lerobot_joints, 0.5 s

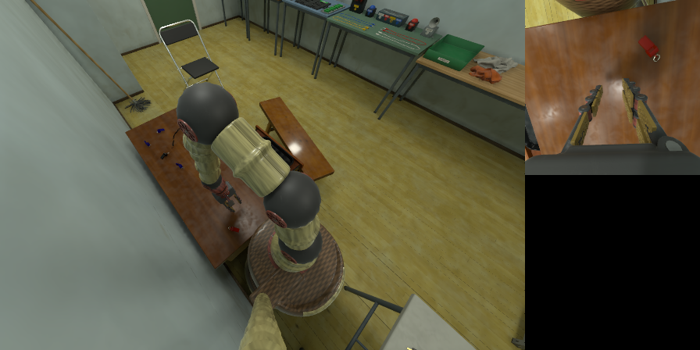R joints -13 17 35 115 -17 24 29, 384 51 180, -15 -16 -98, -2 99 -16, 41. Torso joints 250. Base. Camera 29 151 1070, 39 -32 -86, -63 -78 0
{"j1.pos": -13.3, "j2.pos": 17.2, "j3.pos": 34.5, "j4.pos": 115.2, "j5.pos": -17.0, "j6.pos": 24.2, "j7.pos": 29.2, "grip.pos": 31, "t1.pos": 249.5, "forward.pos": 0.0, "left.pos": 0.0, "turn_left.pos": 0.0}

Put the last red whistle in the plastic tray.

{"j1.pos": -29.0, "j2.pos": 18.5, "j3.pos": 31.9, "j4.pos": 118.1, "j5.pos": -6.2, "j6.pos": 27.4, "j7.pos": -3.9, "grip.pos": 31, "t1.pos": 249.5, "forward.pos": 0.0, "left.pos": 0.0, "turn_left.pos": 0.0}
